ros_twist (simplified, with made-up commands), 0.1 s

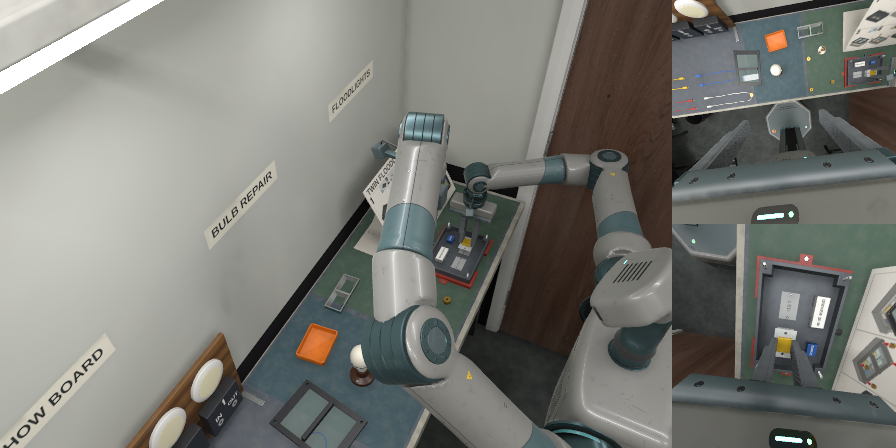R 486 -530 51, 0 0 -100, 100 -1 0, 25. L 461 -7 548, 0 0 -100, 0 -100 0, 128. Base. Camera 208 673 1329, 38 -60 -71, -87 -49 -6

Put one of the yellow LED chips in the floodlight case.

right_twist: {linear: {x: -0.003, y: -0.004, z: -0.004}, angular: {x: 0.00, y: 0.00, z: 0.00}}
right_gripper: {position: 0.017}
left_twist: {linear: {x: 0.000, y: 0.000, z: 0.000}, angular: {x: 0.00, y: 0.00, z: 0.00}}
left_gripper: {position: 0.128}
cmd_vel: {linear: {x: 0.000, y: 0.000}, angular: {z: 0.00}}
